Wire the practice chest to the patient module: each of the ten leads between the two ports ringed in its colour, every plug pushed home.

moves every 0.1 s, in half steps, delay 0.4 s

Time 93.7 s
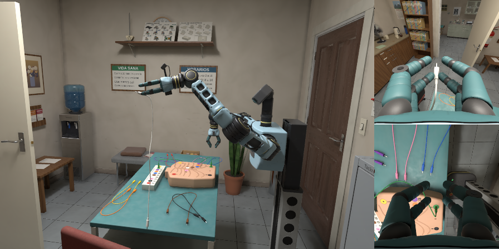C512 R554629687501600508599500485023t518480631i519520631m481520631r481481631e618584724 L454519521403522490489499599017t519517631i519483631m481489630r481510630e558559502

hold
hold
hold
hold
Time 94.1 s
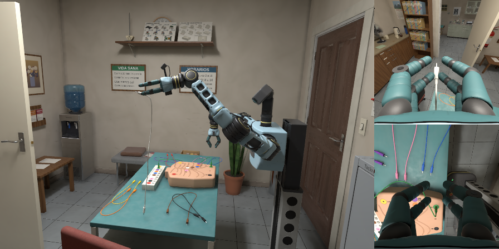C512 R554629687501600508599500485023t518480631i519520631m481520631r481481631e618584724 L454519521403522490489499599017t519517631i519483631m481489630r481510630e558559502

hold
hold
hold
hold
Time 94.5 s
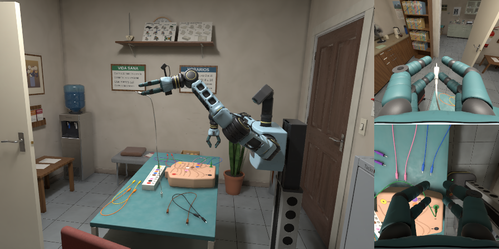C512 R554629688501600508599500485023t518480631i519520631m481520631r481481631e618584724 L454519521403522490489499599017t519517631i519483631m481489630r481510630e558559502

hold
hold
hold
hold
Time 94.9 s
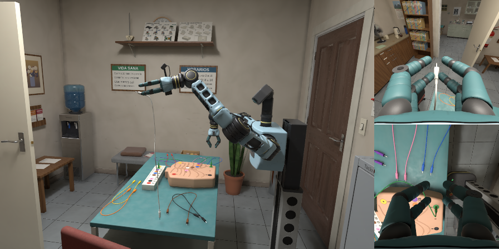C512 R554629687501600508599500485023t518480631i519520631m481520631r481481631e618584724 L454519521403522490489499599017t519517631i519483631m481489630r481510630e558559502

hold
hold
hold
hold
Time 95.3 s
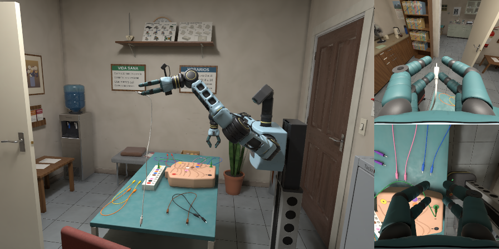C512 R554629687501600508599500485023t518480631i519520631m481520631r481481631e618584724 L454519521403522490489499599017t519517631i519483631m481489630r481510630e558559502

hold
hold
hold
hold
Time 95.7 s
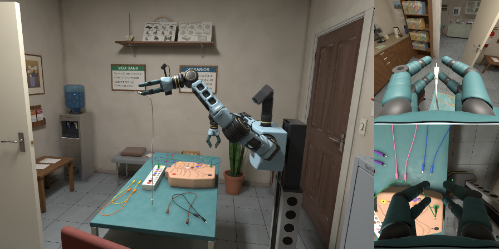C512 R554629688501600508599500485023t518480631i519520631m481520631r481481631e618584724 L454519521403522490489499599017t519517631i519483631m481489630r481510630e558559502

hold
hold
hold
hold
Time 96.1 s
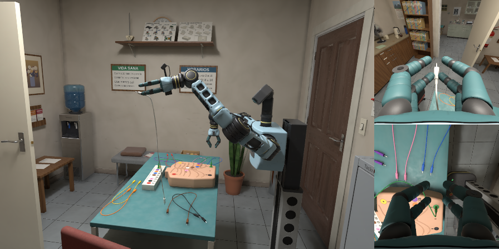C512 R554629688501600508599500485023t518480631i519520631m481520631r481481631e618584724 L454519521403522490489499599017t519517631i519483631m481489630r481510630e558559502

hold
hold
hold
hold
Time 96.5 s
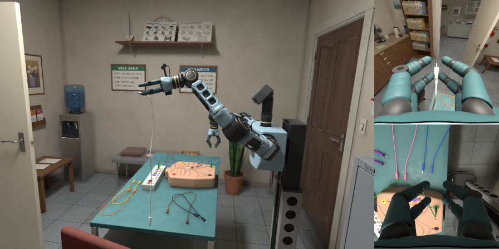C512 R554629687501600508599500485023t518480631i519520631m481520631r481481631e618584724 L454519521403522490489499599017t519517631i519483631m481489630r481510630e558559502

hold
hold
L508510511
L515524526503500500500
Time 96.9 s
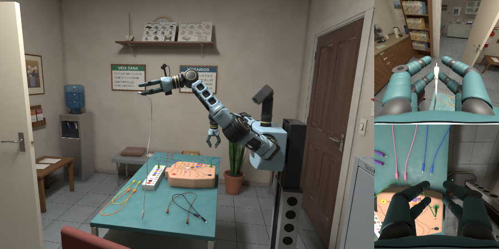C512 R554629687501600508599500485023t518480631i519520631m481520631r481481631e618584724 L454519521403522490489499599017t519517631i519483631m481489630r481510630e558559502

L522542546513498498500
L529556558524496495500
L536572575537494490500
L542584586546492488500
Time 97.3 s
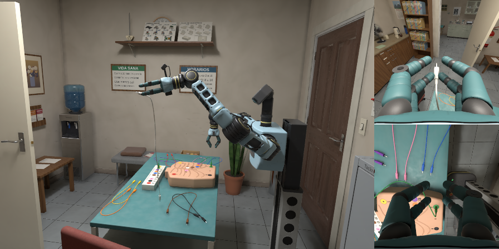C512 R554629687501600508599500485023t518480631i519520631m481520631r481481631e618584724 L455520522403522490489499599017t519517631i519483631m481489630r481510630e558559501

L543594595556490485500
L546598598562488483500
L546600598567484483500e484514512
L547600597569480479500e480516517
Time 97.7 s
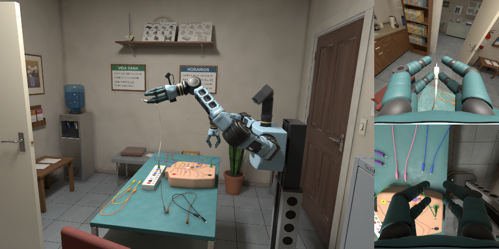C512 R554629687501600508599500485023t518480631i519520631m481520631r481481631e618584724 L460530533404527491486484598017t519517631i519483631m481489630r481510630e558562499

L547600597570478477500
L547600597570476477500
L546600595571472475500
L546600595570470473500
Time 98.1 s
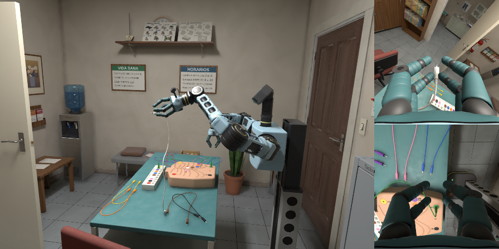C512 R554629688501600508599500485023t518480631i519520631m481520631r481481631e618584724 L467548551408538495476451584017t519517631i519483631m481489630r481510630e556567499

L546600595570466473500
L549600596567464473500
L549598596566462471500
L550596597563460471500
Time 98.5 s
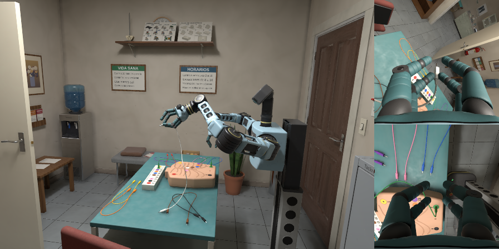C512 R554629688501600508599500485023t518480631i519520631m481520631r481481631e618584724 L474564566413550500459428556017t519517631i519483631m481489630r481510630e551571503

L550596597562458469500
L550594597559458469500e475538566
L549592599554458469500e479540568
L550592600552456469500e481550574
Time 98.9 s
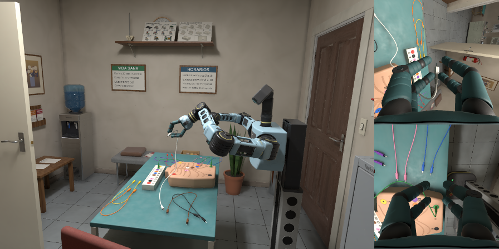C512 R554629688501600508599500485023t518480631i519520631m481520631r481481631e618584724 L484585586423564507437423507017t519517631i519483631m481489630r481510630e545577512

L550592600549456469500e485554584
L551590602546456468500
L551590602543456471500
L551588602538456471500
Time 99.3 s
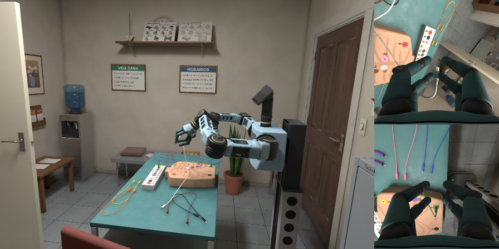C512 R554629688501600508599500485023t518480631i519520631m481520631r481481631e618584724 L491600602432573511428438469017t519517631i519483631m481489630r481510630e540584523

L549590599534458472500
L545590594531462474500
L538590581528468477500
L532586566521472482500
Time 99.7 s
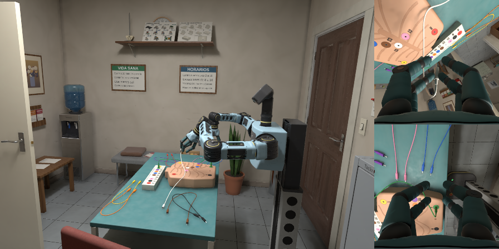C512 R554629688501600508599500485023t518480631i519520631m481520631r481481631e618584724 L501619623445582516434469432017t519517631i519483631m481489630r481510630e538594538

L522578543516480488500
L514568525510488493500
L506554508
L503540500
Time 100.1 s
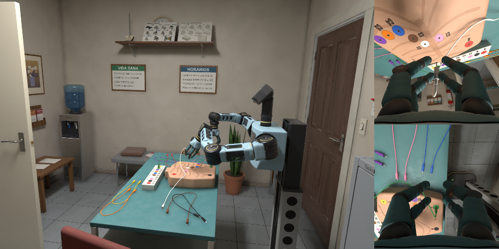C512 R554629688501600508599500485023t518480631i519520631m481520631r481481631e618583724 L508633638453586519447490416017t519517631i519483631m481489630r481510630e541603553

L500522497
hold
hold
hold
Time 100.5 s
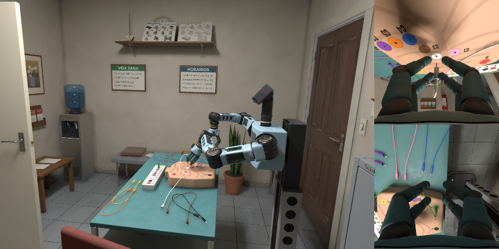C512 R554629688501600508599500485023t518480631i519520631m481520631r481481631e618583724 L511647644457588521455499411017t519517631i519483631m481489630r481510630e544610558

hold
hold
L502498496
L502496496
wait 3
L500500497502500499500
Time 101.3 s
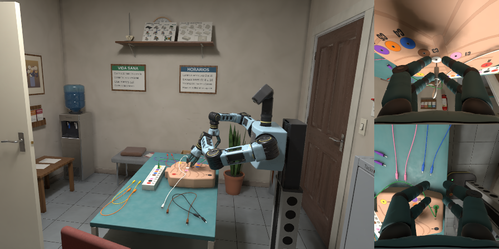C512 R554629688501600508599500485023t518480631i519520631m481520631r481481631e618583724 L511650644457588521455499411017t519517631i519483631m481489630r481510630e544611557

L502504496506500498500
L504508495510500497500
L505510496
L503510498
L503508498
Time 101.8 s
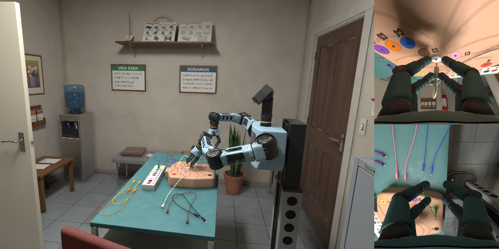C512 R554629688501600508599500485023t518480631i519520631m481520631r481481631e618583724 L511649644457588521455500411017t519517631i519483631m481489630r481510630e544611557

L502506499
L502506499
L500506497
hold
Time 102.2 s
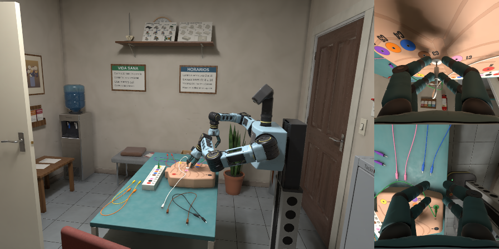C512 R554629688501600508599500485023t518480631i519520631m481520631r481481631e618583724 L512651644458587525455504411017t519517631i519483631m481489630r481510630e544613555

hold
hold
L502504499
L502506499
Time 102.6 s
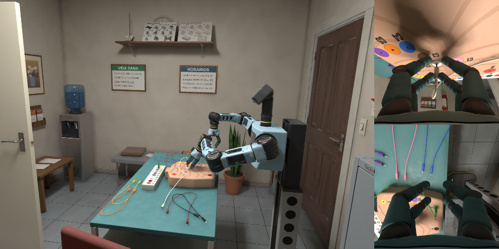C512 R554629688501600508599500485023t518480631i519520631m481520631r481481631e618583724 L512653644458587525455504411017t519517631i519483631m481489630r481510630e544614555

L503508498
L503508498
L502508499
Lt500501501
Lt501501502
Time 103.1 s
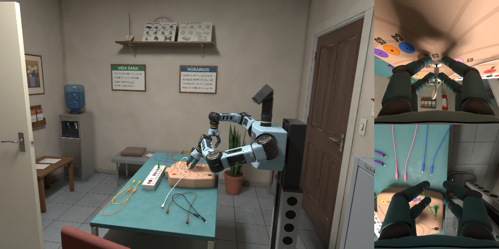C512 R554629688501600508599500485023t518480631i519520631m481520631r481481631e618583724 L512653644458587525455504411017t519517631i519483631m481489630r481510630e544614555

Lt501502502
Lt502502502
Lt502503502
hold
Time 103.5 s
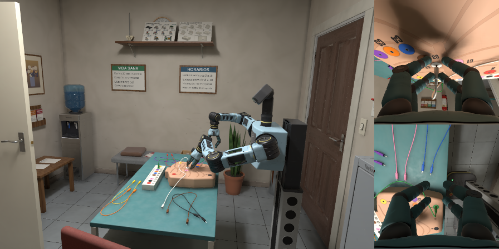C512 R555629688501600508599500485023t518480631i519520631m481520631r481481631e618583724 L512653644458587525455504411017t518516631i519483631m481489630r481510630e544614555

L502512499
hold
hold
L499514498
hold
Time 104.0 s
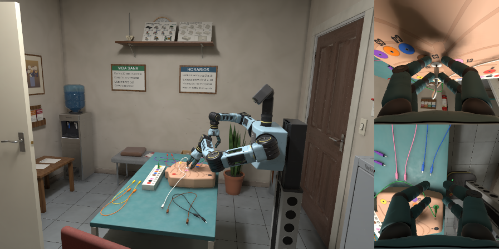C512 R555629688501600508599500485023t518480631i519520631m481520631r481481631e618583724 L512653644458587524455503411017t519516632i519483631m481489630r481511630e544614555

L499516498
Lt500502499
Lt500504499
Lt501505499
Lt501506501i500500501
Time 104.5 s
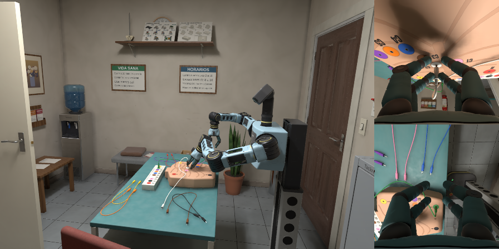C512 R555629688501600508599500485023t518480631i519520631m481520631r481481631e618583724 L512653644458587524455503411016t518515631i519483631m481489630r481511630e544614555

Lt502506503
Lt502506505i500498503
L500512497t500500502i500499501m500513494r500487494
L500508497t500501500i500500499m500506498r500494498
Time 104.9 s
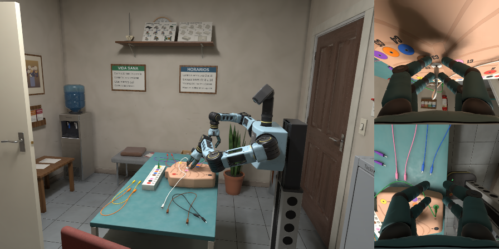C512 R555629688501600508599500485023t518480631i519520631m481520631r481481631e618583724 L512654644458587525455503411016t518516629i519484630m481489630r481511630e545614555

L502504499500500500500t500502499i500500499m500499500r500501500
L502500499t500503499i500499499m500499500r500501500
L502498499r500501500
L500492497499500496500
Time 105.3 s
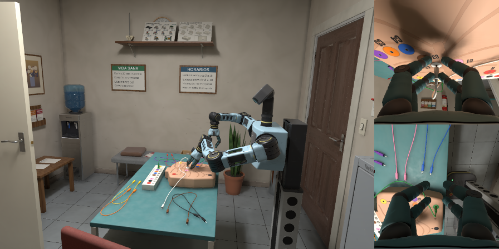C512 R555629688501600508599500485023t518480631i519520631m481520631r481481631e618583724 L512653644458587525455503411016t518516631i519484632m481489630r481511630e544614555

L500486497496500491500
L500482500493500488500t500498500
L500482500491500484500t500497500
L498482501492500483500
